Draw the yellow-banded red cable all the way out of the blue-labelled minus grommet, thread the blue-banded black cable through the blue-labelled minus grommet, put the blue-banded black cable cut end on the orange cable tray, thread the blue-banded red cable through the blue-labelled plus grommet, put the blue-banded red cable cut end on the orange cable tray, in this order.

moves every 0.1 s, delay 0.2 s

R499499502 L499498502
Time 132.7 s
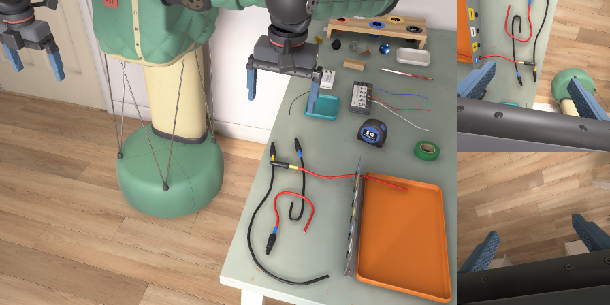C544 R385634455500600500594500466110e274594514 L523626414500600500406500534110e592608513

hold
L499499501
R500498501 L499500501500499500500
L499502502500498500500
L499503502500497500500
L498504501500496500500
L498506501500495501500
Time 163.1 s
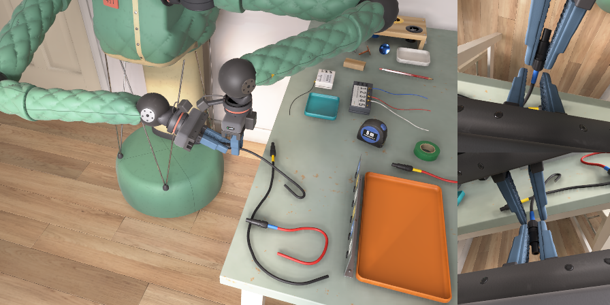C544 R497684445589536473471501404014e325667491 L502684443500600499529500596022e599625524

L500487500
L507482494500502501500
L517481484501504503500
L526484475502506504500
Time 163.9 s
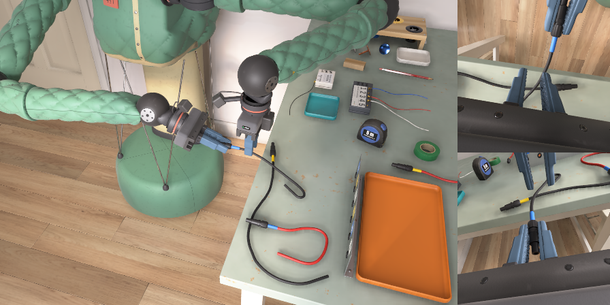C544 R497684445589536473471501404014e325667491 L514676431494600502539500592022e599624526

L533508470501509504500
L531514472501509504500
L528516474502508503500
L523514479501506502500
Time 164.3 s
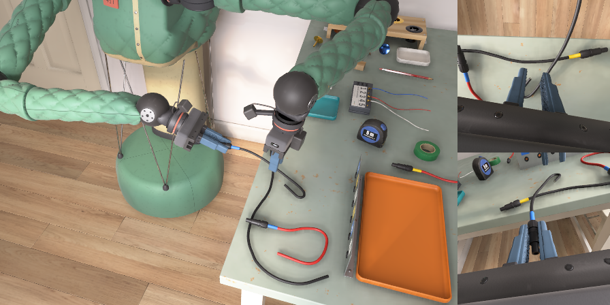C544 R497684445589536473471501404014e325667491 L530679416487599507552500586022e598625523

L516510486501504502500
L509505493
hold
L500499501
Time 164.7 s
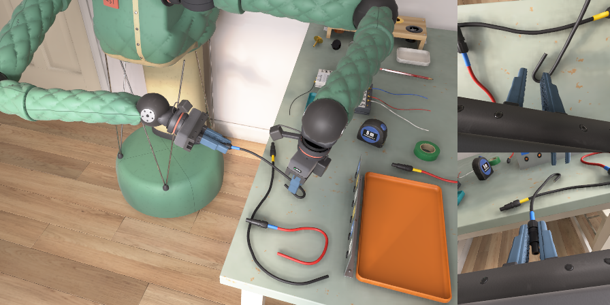C544 R497684445589536473471501404014e325667491 L538684409485598511557500582022e597626520

L500498501
hold
L499501501500501500500
L497506503500502500500
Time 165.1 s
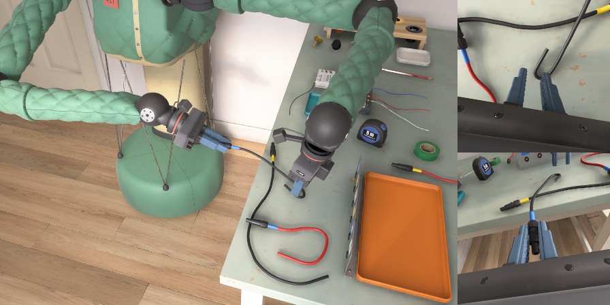C544 R497684445589536473471501404014e325667491 L538685409485598510557500582022e597626520

L496510503500503500500
L497511503
L497511503
L498509502
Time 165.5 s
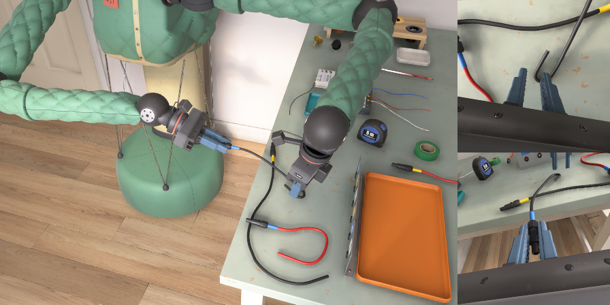C544 R497684445589536473471501404014e325667491 L537688409485598511560500580022e596626519

L498506502
hold
hold
L499498501500500500478
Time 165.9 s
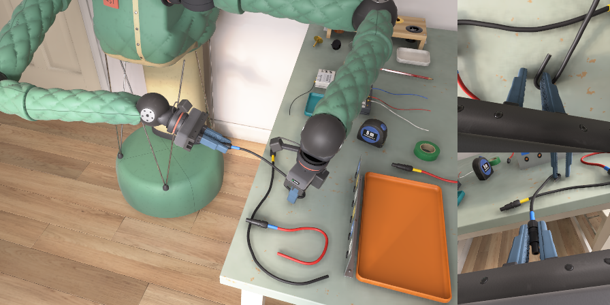C544 R497684445589536473471501404014e325667491 L537692410485598511560500580022e596626519

hold
hold
hold
hold
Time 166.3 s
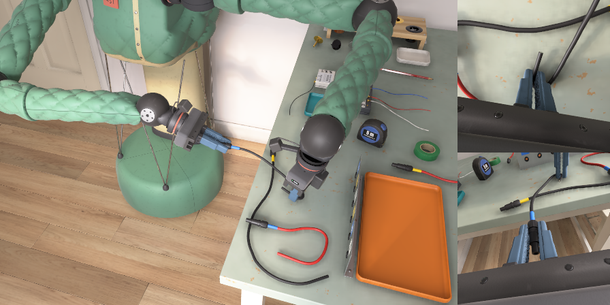C544 R497684445589536473471501404014e325667491 L536692410485598511560500580005e596626519

hold
R500500502 L501493501499492500500
R500502502 L502487501499482499500
R500503502 L504482501499472499500
R499503501 L506482501500465498500
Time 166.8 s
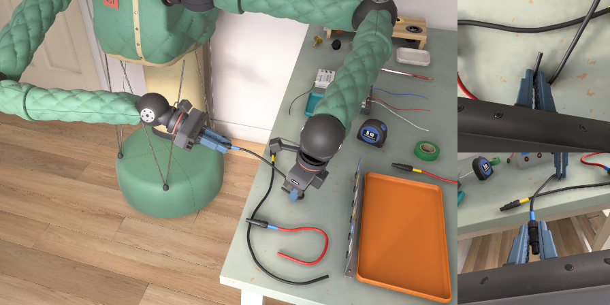C544 R497684445589536473471501404014e325668491 L537691409485598509553500585005e597626521

R500502501 L507487501500462498500
L507493500500461498500
L509497501500460498500
L509498502500461498500
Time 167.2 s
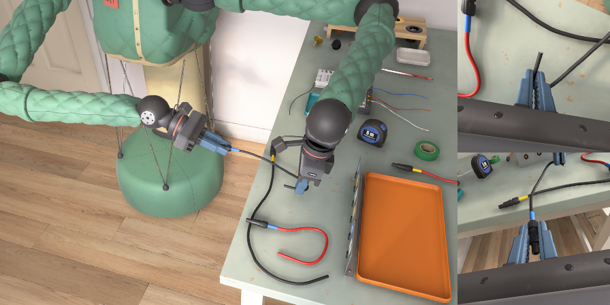C544 R497686445589536473471501404014e325669491 L539686409485599501505500600005e599624526

L510497502500460498500
L510497503501460498500
R500499501 L510498504501460499500
L510498505502460499500
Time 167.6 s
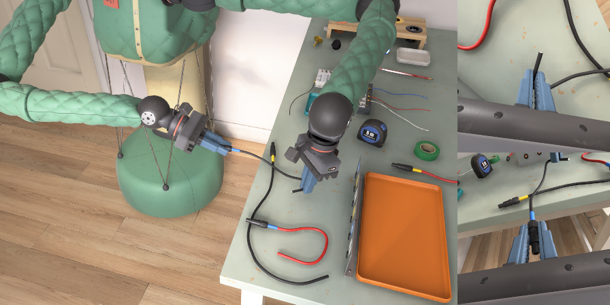C544 R497686445589536473471501404014e325669491 L544685409490599493449501586005e600623530

L511498506502461499500e501503499
R500498502 L512498507502461499500e500503500
L512498507502461499500e500502499
L511498509502460499500e500501499
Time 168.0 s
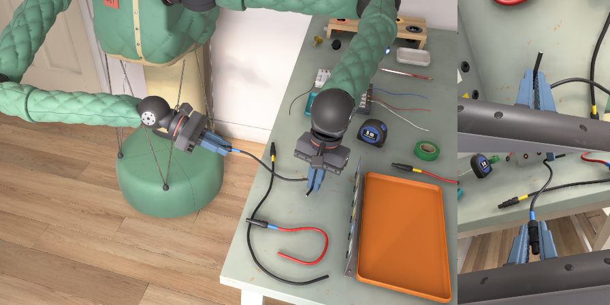C544 R497686445589536473471501404014e326669491 L549686411496600492410500543005e601622532

L510498510502461499500
L511498511502461500500
R500499502 L510498512502460501500
L510498512502460501500
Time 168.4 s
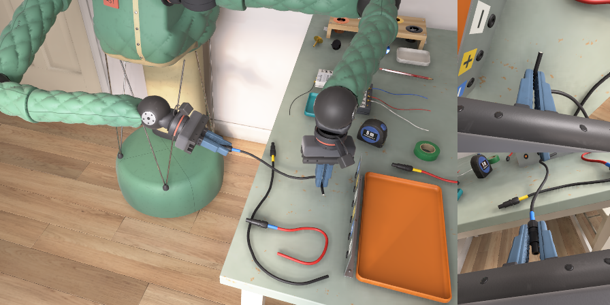C544 R497686445589536473471500404014e326669491 L554686415501600494401501487005e602622535

R500498502 L509498513502461501500
R500498501 L508497514501461501500
L507497515501461501500
L507498515501463501500e502501507
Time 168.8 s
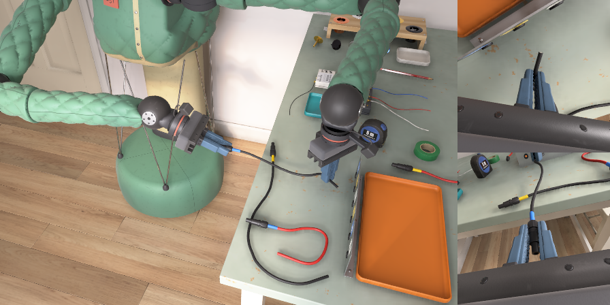C544 R497686445589536473471501404014e326669491 L558686420502600498425500434005e603620539

R498498503 L505499512501470501500e501504503
R496498503 L503498508500479501500
R493498503 L501498505500488501500
R491499504
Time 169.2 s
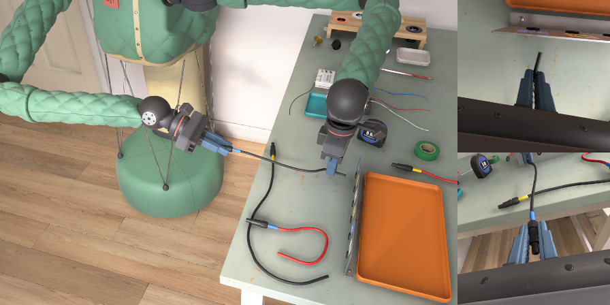C544 R497686445589536473471500404014e326669491 L560686425501600500464501407005e604620543

R496499503 L501498501
R502498501 L504499500
R507498499 L508500499
R509498498 L508500498
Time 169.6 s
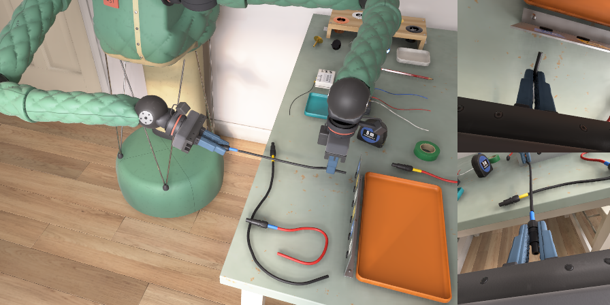C544 R496686445589536473471501404014e325670492 L561686425499600501471500404005e604620544

R506498499 L505499499
hold
hold
hold
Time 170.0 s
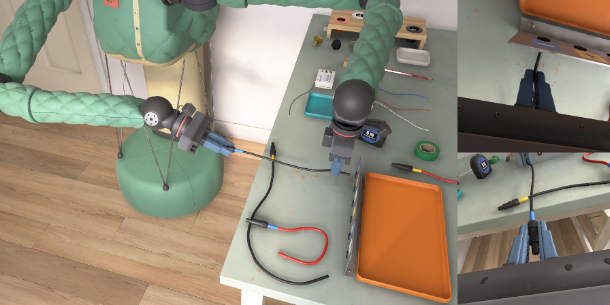C544 R499686444589536473471500404014e328670491 L563686425500600501471500404005e604620544

hold
hold
hold
hold
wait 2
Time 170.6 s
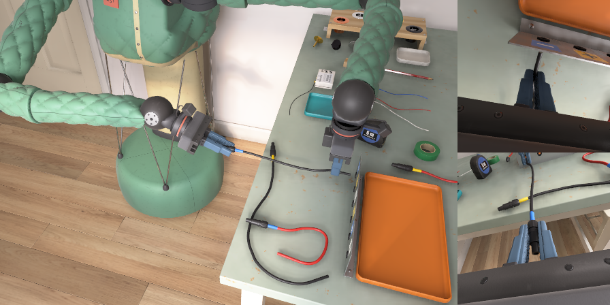C544 R499686444589536473471501404014e328670491 L563686425500600500471500404005e604620544

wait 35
R503499501e508495496 L503497500
R507499500e512495495 L506497500
R509498499e513496496 L507498500
R507498499e511497497 L506498500
R506498499e510497497 L505497499
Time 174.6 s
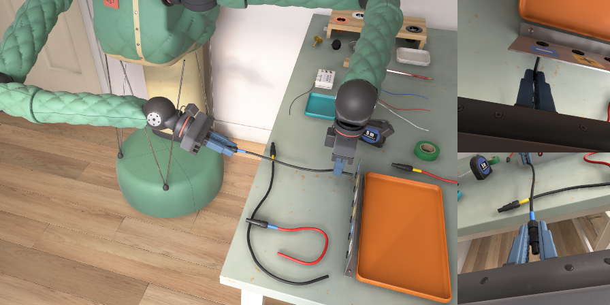C544 R502686444589536473471501404014e330669490 L565686424500600500471500404005e604620544

R507499500e512496496 L505498499
R511498499 L508498498
R514498497 L511498498
R513498497 L511498498
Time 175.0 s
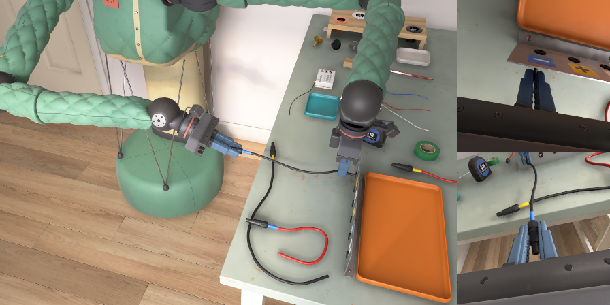C544 R506686442589536473471501404014e334668489 L569686423500600500471500404005e604620544

R511498499 L509498499
R505498500 L505497500
R501498501
L499498501
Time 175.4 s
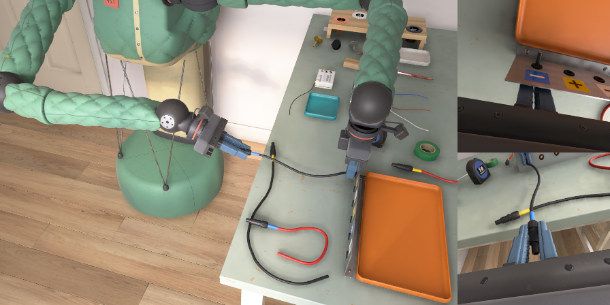C544 R510686441589536473471501404014e338668488 L572686422500600500471500404005e604620544

L499498501
hold
hold
R500498502
R499497503
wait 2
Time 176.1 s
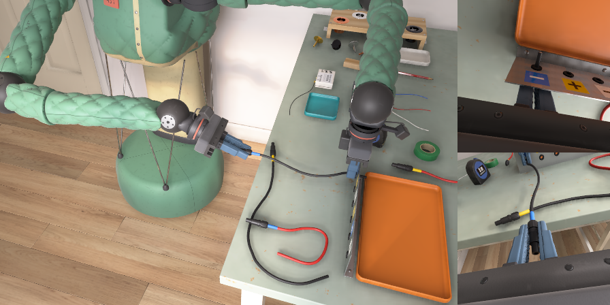C544 R510686441589536473471501404014e338668488 L572686422500600500471500404005e604620544

hold
L500498501500500500519
hold
hold
hold
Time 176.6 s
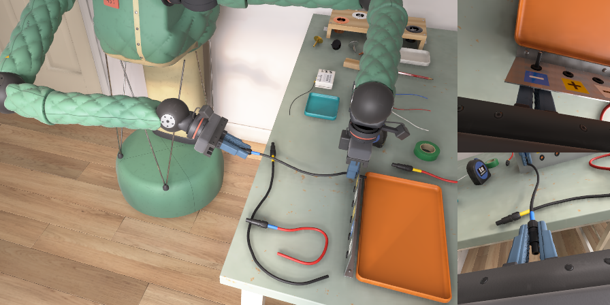C544 R510686442589536473471501404014e338669488 L572686422500600501471500404005e604620544

hold
hold
L499494502
L497487502
L496477502
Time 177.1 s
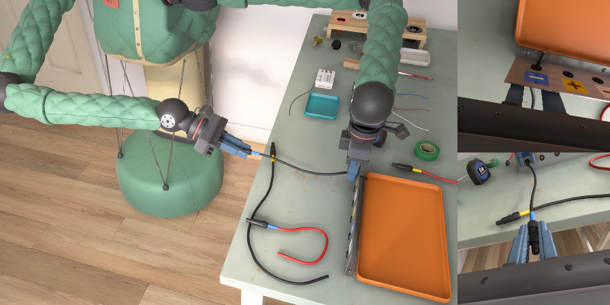C544 R510686442589536473471501404014e338669488 L572685422500600501471500404024e604620544

L495469502
L499465501
L504468499
L511477498
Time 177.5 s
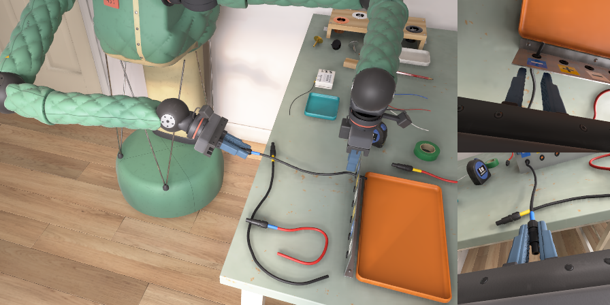C544 R510686442589536473471501404014e338669488 L571674422500600500471500404024e605619545

L517487496
L520496495
L517499496
L513499497
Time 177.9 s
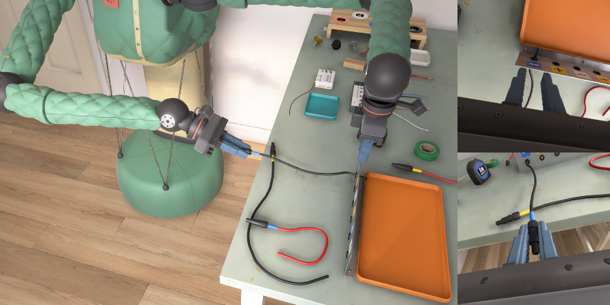C544 R510686442589536473471501404014e338669488 L579669420500600501471500404024e604619544

L506498499
hold
hold
L499505502
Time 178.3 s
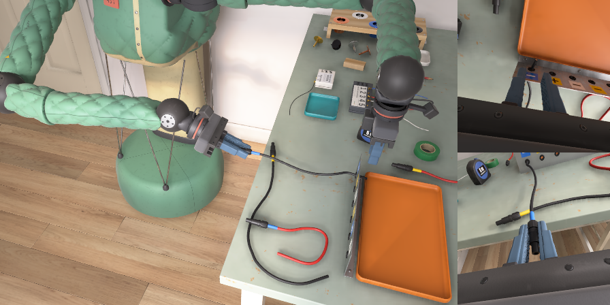C544 R510686442589536473471501404014e338669488 L581669419500600501471500404024e604619544

L498513502
L497521502
L496526501e499505494
L497525502
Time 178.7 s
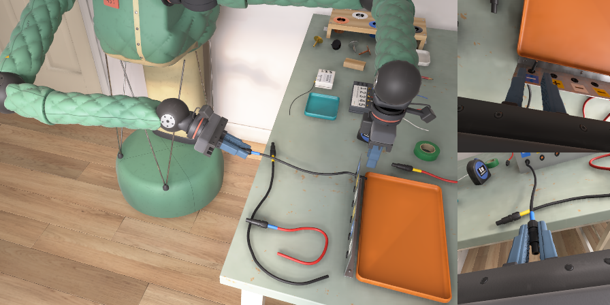C544 R510686442589536473471501404014e338669488 L580676419500600501471501404024e604619544

L497520502
L497516502
L497512502
L498506502
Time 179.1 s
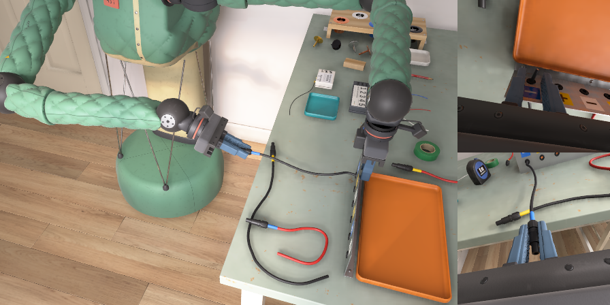C544 R510686442589536473471501404014e338669488 L579685420500600501471501404024e604619544

hold
L499498501
L499498501500500500476
hold
hold
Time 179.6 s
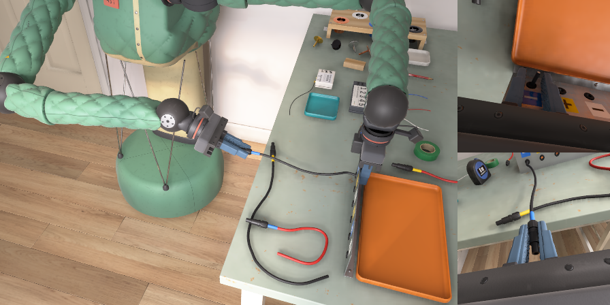C544 R510686442589536473471501404014e338669488 L579687420500600501471501404024e604619544

hold
hold
hold
hold
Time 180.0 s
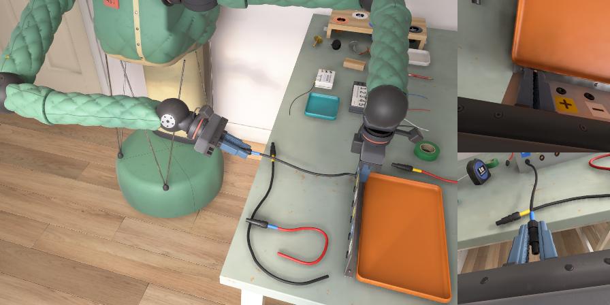C544 R510686442589536473471501404014e338669488 L579687420500600501471501404005e604619544

hold
R505498500 L505498498500502500500
R510498498 L510498495500505500500
R514499498e519494496 L514498493499507500500
R514499497e519494496 L515498493499507499500
R514498497e520494496 L514498494500505499500
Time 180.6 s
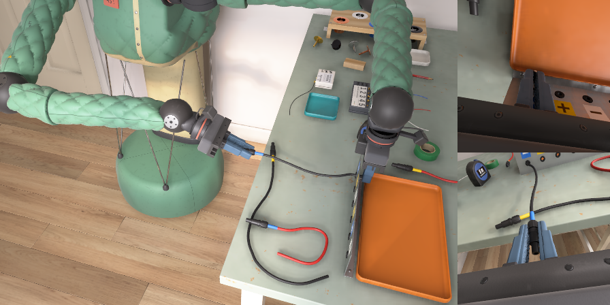C544 R514686440589536473471501404014e342668488 L583687418500600501465501407005e604619542

R515498497e520496497 L514498495500503500500
R516498497e521495497 L518498496499500499500
R516499497e521495497 L520498496499498499500
R516498497e522494497 L520498497499496499500
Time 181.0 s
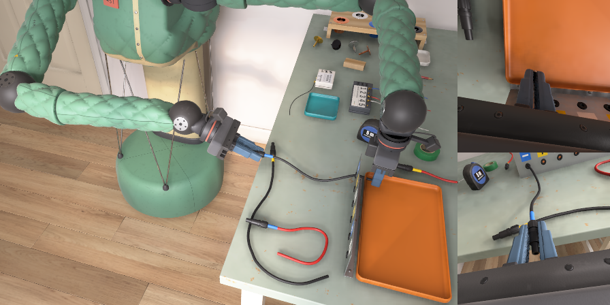C544 R521686438589536473471501404014e349666487 L589687415499600501460501408005e604620541

R516498497e521495498 L517498497499495499500
R515497498e522495498 L516497498499495499500
R516498497e523496499 L516497498500496499500
R516498496e523494499 L516498498500497499500
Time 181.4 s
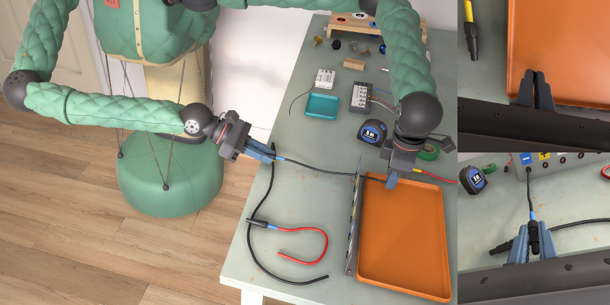C544 R528686436589536473471501404014e356665486 L597687414499600501465500406005e604620540

R516498497e523494499 L516498497500497499500
R516498497e523493499 L516498497
R517498497e524492499 L516498497499498500500
R516500497e524494500 L516498497
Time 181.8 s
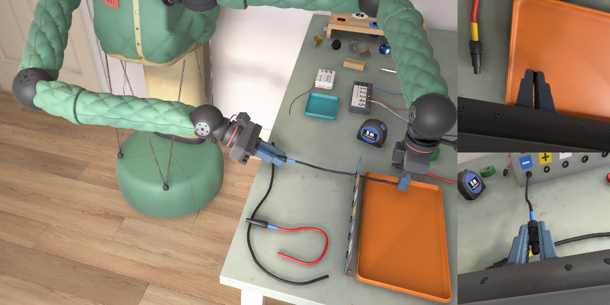C544 R535686434589536474471501404014e363663485 L603687412500600501468501405005e603620539

R514502498e523495500 L514498496500501500500
R508504499500501501500 L504499490501510502500
R503504501 L493501485502521505500
R500503501500500501500 L486503483503525506500
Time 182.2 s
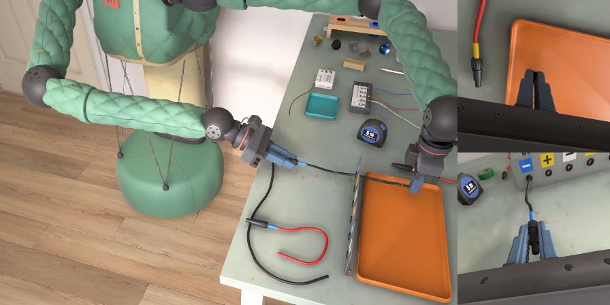C544 R539687433589537473471500404014e369661485 L607687409498600501463500407005e602622535

R500503501500500501500 L484505485504524506500
R500503502500500501500 L488506492502515504500
R500503503500500501500 L495506498
L498502501500501500500
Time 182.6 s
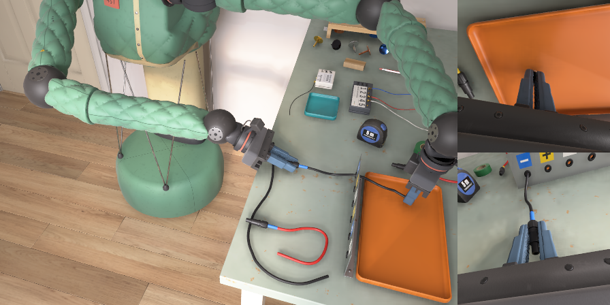C544 R540690432588538473471500404014e370661485 L602690403491599508437500423005e599624526

R500499503
L498498501
R500499501
hold
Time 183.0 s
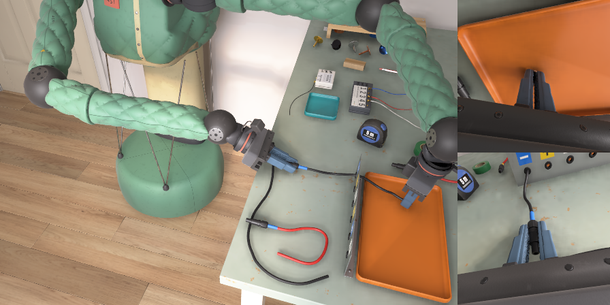C544 R540690433588539473471500404014e370661485 L602691403491599508436501423005e599624526

hold
hold
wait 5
R500498502500500500518 L499498501500500500540
L499498501500500500540
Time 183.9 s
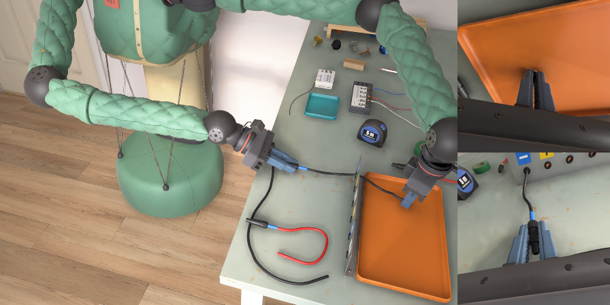C544 R540690432588539473471500404014e370661485 L602691403491599508436501423005e599624526

L499498501500500500540
L500498502500500500522
hold
hold
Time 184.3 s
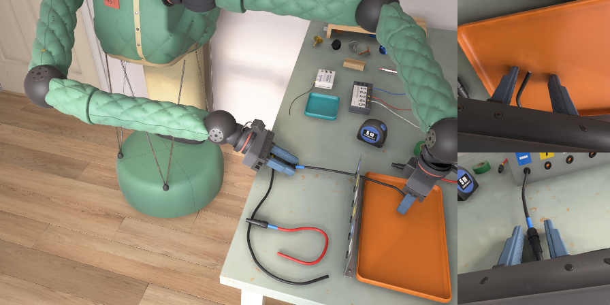C544 R540690432588539474471500404032e370661485 L602691403491599508436501423050e599624526

R495497504 L499492501
R488494506 L498484501
R480490507 L492475497499507500497
R474486509 L483469492499520499500
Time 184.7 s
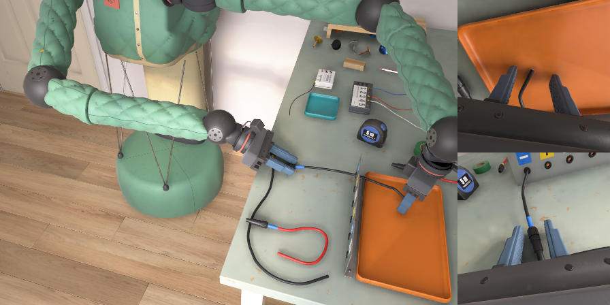C544 R538689433588539473471500404032e368661485 L602689403491599508436501423050e599624526

R470487504e477492497 L472468486499533499496
R470489495e479486496 L465473482499542499500
R475492484500500499500e485482496 L461477479498546499496
R479496474 L459479478498549499500
